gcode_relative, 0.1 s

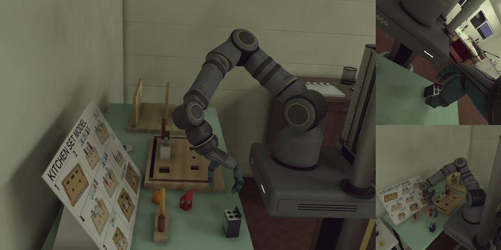R 297 146 96, 0 0 -100, -95 32 0, 47, tips 12 10 105, 18 69 105, 3 70 105. Base. Camera 449 933 621, -6 -91 -41, -100 3 6

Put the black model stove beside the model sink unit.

G91 G1 X-3.8 Y7.9 Z-0.1 A0.0 B-0.4 C4.3 S47.5
